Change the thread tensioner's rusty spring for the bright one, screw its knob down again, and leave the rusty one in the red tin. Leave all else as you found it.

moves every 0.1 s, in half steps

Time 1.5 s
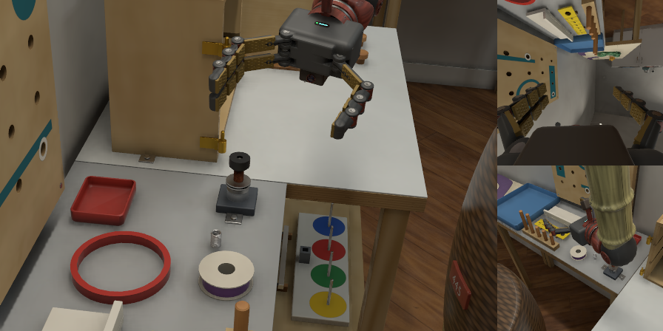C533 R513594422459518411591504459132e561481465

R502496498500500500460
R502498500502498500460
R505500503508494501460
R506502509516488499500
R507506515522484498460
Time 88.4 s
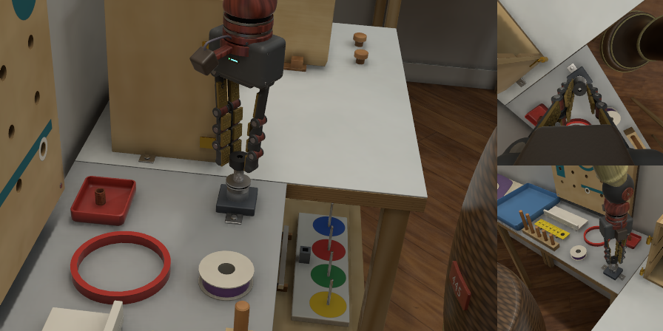C533 R507635466500600500578500437028e554475443

R502496500500614500500
R502496500500614500500
R502496500500612500510
R502496500500596500500
R502496500500574500500
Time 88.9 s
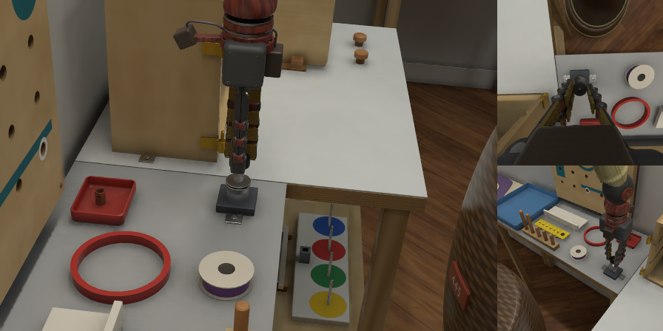C533 R506635466500600500490500401028e554475443

R502496500500540500500
R504498499500508500500
R504498497500472500500
R502498498500442500500
R502496498500414500500
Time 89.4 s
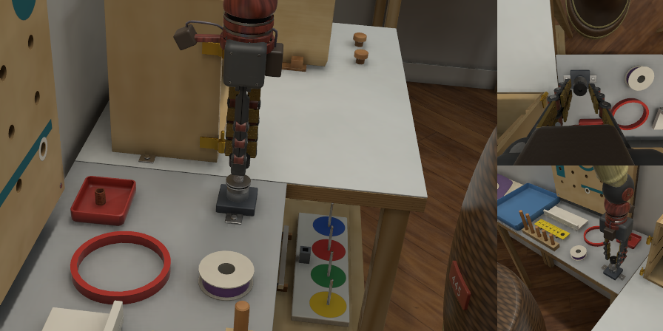C533 R507635466500600500500500400038e554475443

R502496498502396500500
R502496498502388500500
R502496498500386500500
R502496500500386500500
R502498500500386500500
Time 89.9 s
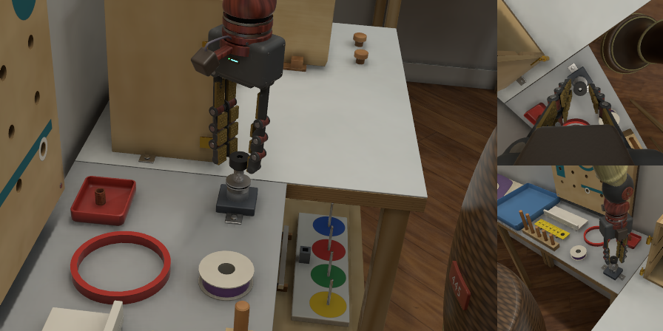C533 R507634466500600500585500448038e554475443

R504498499500386500500
R502496500500386500500
R502496498500386500500
R502496498500386500500
R502498498500386500500
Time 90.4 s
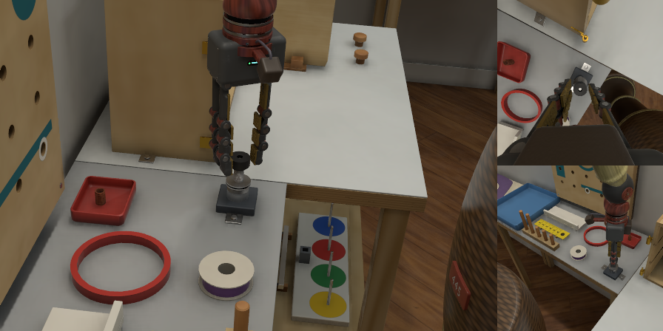C533 R507635466500600500588500547038e554475443

R502496500500386500500
R502496500500386500500
R502496500500386500500
R502498498500386500500
R502498498500386500500
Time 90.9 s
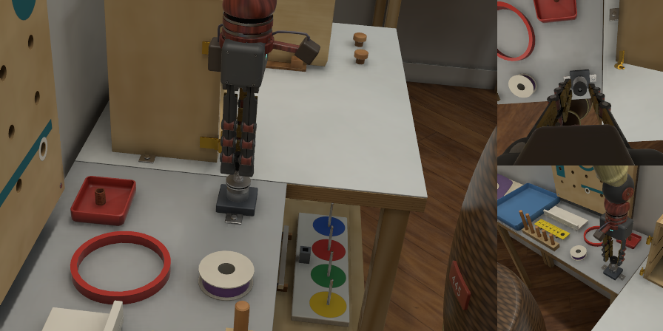C533 R507635466500600500515500599038e554475443

R502496498500386502500
R502496500500386502500
R504496499500384500500
R502496498500384500500
R500496498500386500500
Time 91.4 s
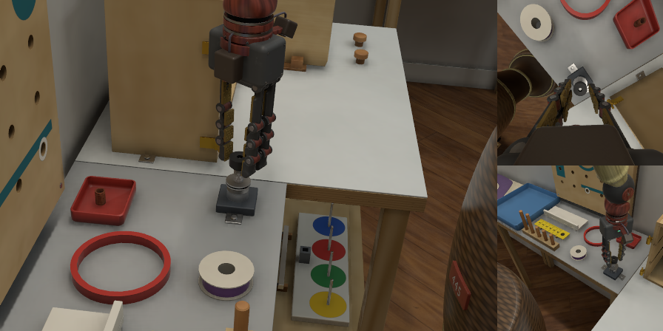C533 R507635466500600499422500562038e554475443

R502496498502386502500
R502498498502386502500
R502496498500386500500
R502496500500386500500
R502496500500390500485
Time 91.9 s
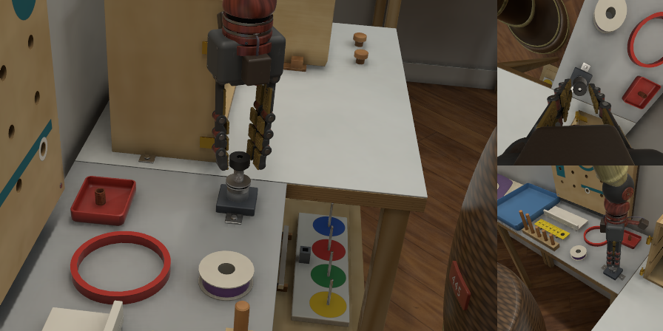C533 R507635466500600500411500455038e554475443

R504498499500404500500
R502496498500426500500
R502496498500458502500
R502496498500484502500
hold
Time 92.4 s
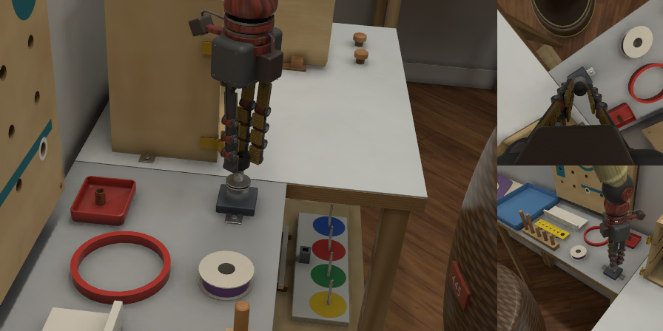C533 R507634466500600500439500420028e554475443

hold
hold
R502498500500500500492
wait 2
R502498498500528500500
R502498498500558500500
R502498498500586500500
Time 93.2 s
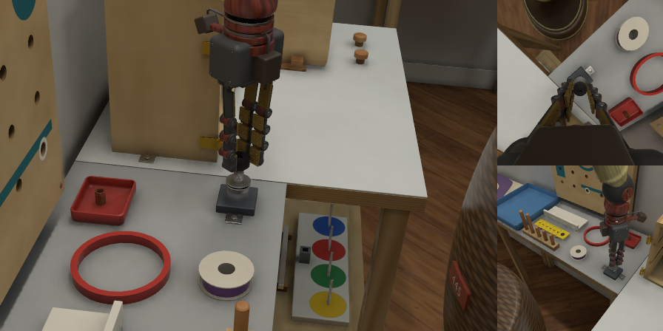C533 R507634466500600500429500429028e554475443

R502498500500602500500
R502498500500610500500
R502498500500612500500
R502498498500614500504
R502498498500614500500
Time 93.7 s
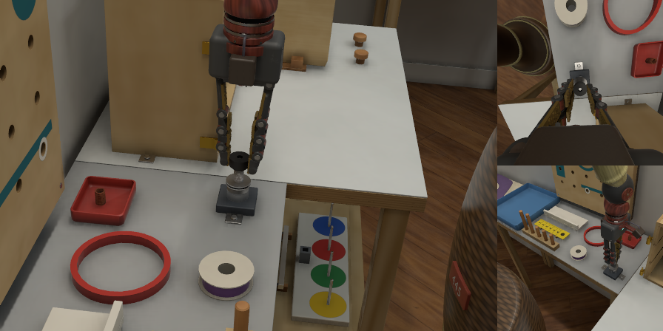C533 R507635466500600500403500526027e554475443

R502498498500614500500
R502498498500612500500
R502498498498612500500
R502498500498614500500
R502498500500614500500
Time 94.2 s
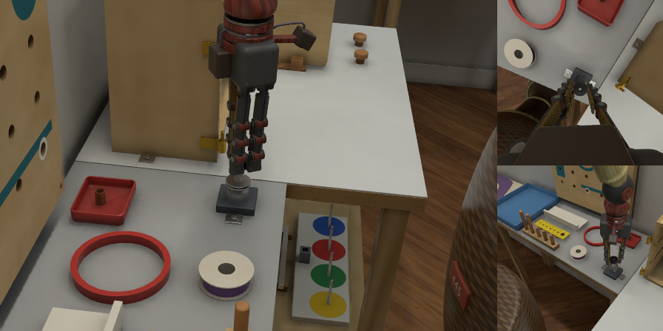C533 R507635466500600500472500596027e554475443

R502498498500612500500
R502498498500612500500
R502498498500614500500
R502498500500614500500
R502498500500612500500
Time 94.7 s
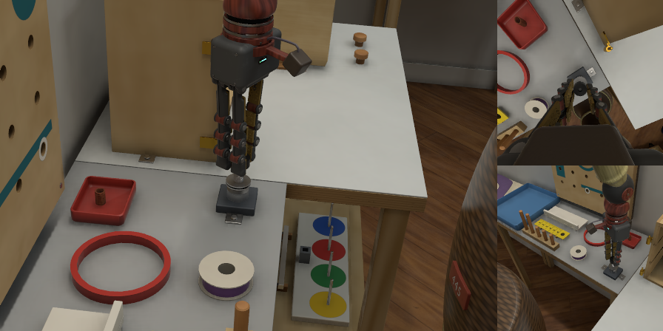C533 R507635466500600500568500574027e554475443

R502498500500612500500
R502498500500614500500
R502498498500614500500
R502498498500610500500
R502498498500594500500
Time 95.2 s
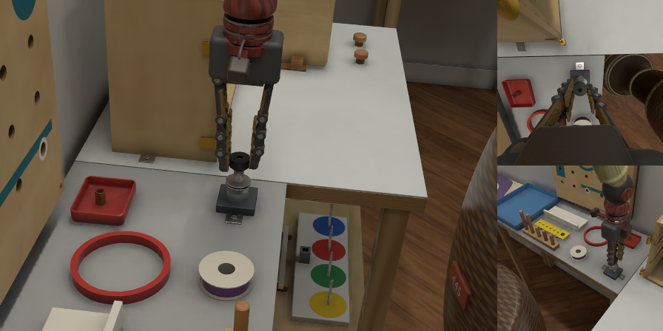C533 R507635466500600500598500481027e554475443

R502498500500574500500
R502496500500542500500
hold
R502496500500502500500
hold
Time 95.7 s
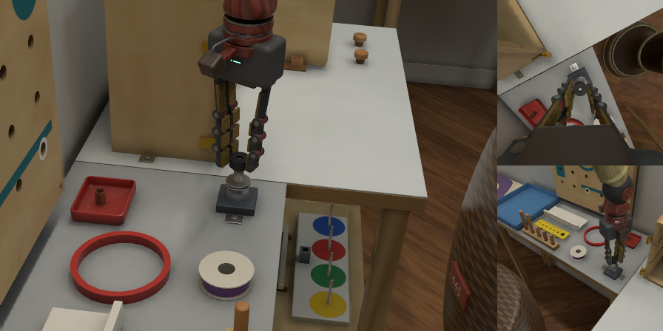C533 R507635466500600500586500449027e554475443

R502496498500504500500
R502496498500524500500
R502496498500546500500
R502496500500556500500
R502496500500558500500
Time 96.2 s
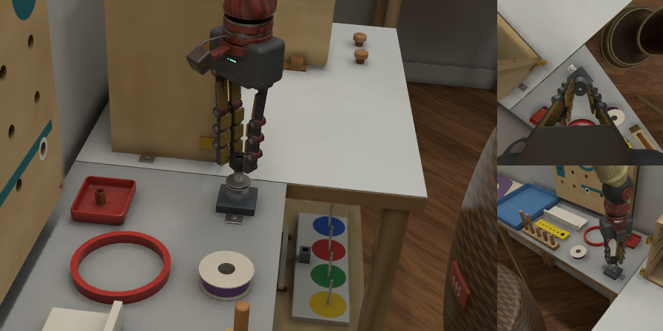C533 R507635466500600500572500431027e554475443

R502496500500560500500
R502496498500560500500
R502496498500560500500
R502498498500560500500
R502498500500560500500
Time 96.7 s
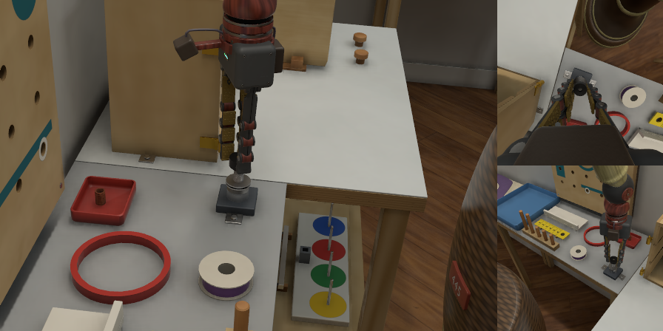C533 R507635466500600500522500402027e554475443

R502498500500558500500
R502496498500486500500
hold
hold
hold
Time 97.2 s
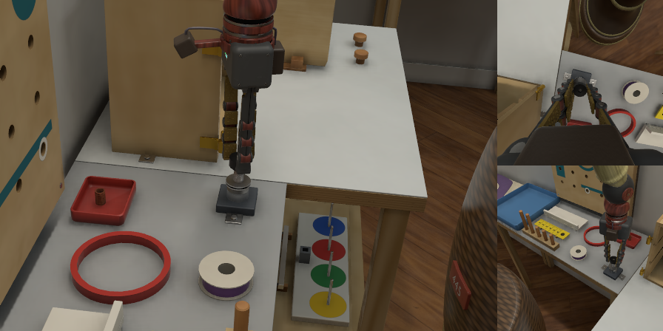C533 R507635466501600500517500401027e554475443

hold
R502496498500500500500
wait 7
R502496498500500500517
hold
hold
hold
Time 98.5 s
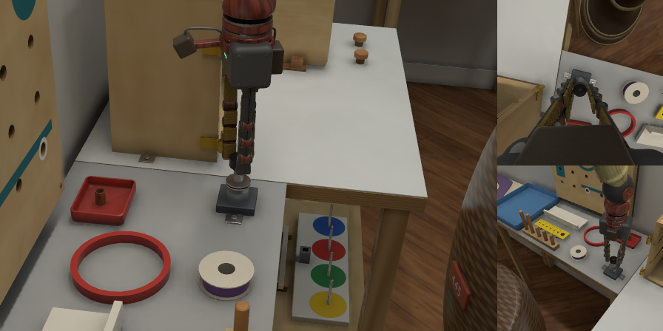C533 R507635466501600500517500401033e554475443

hold
hold
hold
R502486500500498502500
R500470498
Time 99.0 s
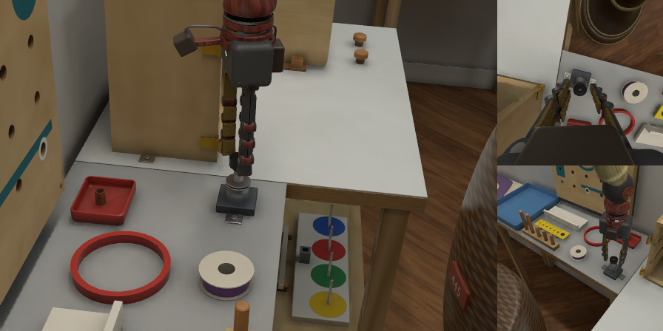C533 R507634466501600500517500402044e554475443

R505448495503498506500
R515434491504500510500
R528436487509500519500
R539448481513500528500
R545460478513500530500
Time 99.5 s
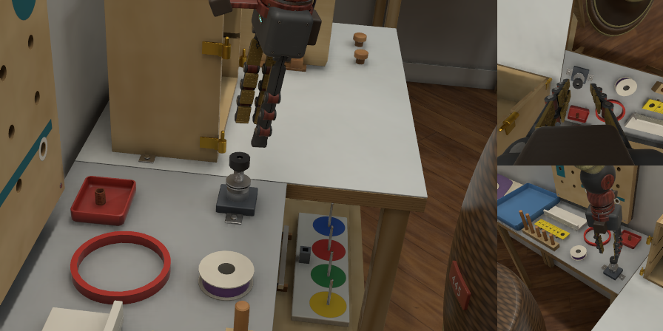C533 R513619463484598508517510402044e570463435

R541462481513500528500
R532470485510500523500
R522478488507500517500
R515486493506500509500
R510490498503500506500
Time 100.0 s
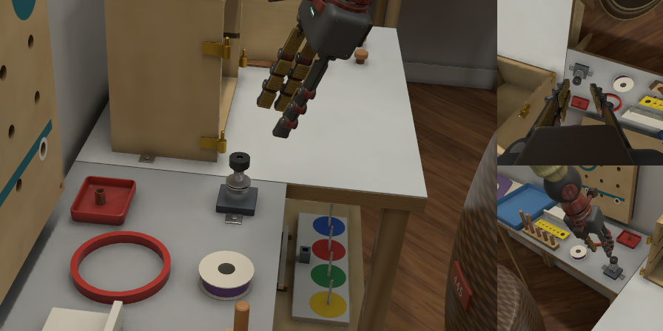C533 R519614460468594515515521403044e586457428

hold
hold
R504498499
hold
hold
